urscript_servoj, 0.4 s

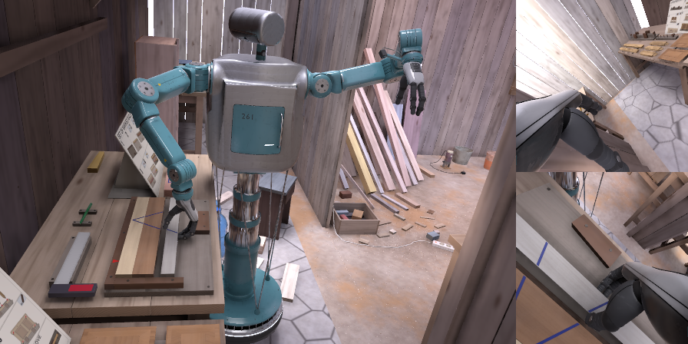R joints 91 39 -130 88 93 -47 -44, 430 -299 50, 1 -56 -83, -1 83 -56, 43, tips 15 18 125, 21 76 126, 4 75 125. L joints 13 103 23 108 100 -82 23, 387 435 499, 0 0 -100, -100 0 0, 96, tips 15 12 123, 21 -106 124, 4 -106 125. Torso joints 428. Base. Camera 1574 -245 788, -90 16 -41, 14 99 9
servoj([1.5953, 0.6853, -2.2726, 1.5313, 1.6226, -0.8191, -0.7643]) # right
rq_move(142) # right
set_thumb([0.015, 0.018, 0.125]) # right
set_index([0.021, 0.076, 0.126]) # right
set_middle([0.004, 0.075, 0.125]) # right
servoj([0.2195, 1.8025, 0.4068, 1.8820, 1.7451, -1.4336, 0.3993]) # left
rq_move(0) # left
set_thumb([0.015, 0.012, 0.123]) # left
set_index([0.021, -0.106, 0.124]) # left
set_middle([0.004, -0.106, 0.125]) # left
set_torso([0.428])
set_base([0.000, 0.000, 0.0000])

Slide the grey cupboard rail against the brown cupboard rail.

servoj([1.5406, 0.7547, -2.1762, 1.5191, 1.5518, -0.8919, -0.8013]) # right
rq_move(144) # right
set_thumb([0.016, 0.019, 0.125]) # right
set_index([0.021, 0.075, 0.126]) # right
servoj([0.2197, 1.8023, 0.4068, 1.8809, 1.7456, -1.4335, 0.3984]) # left
set_base([0.000, 0.000, -0.0002])
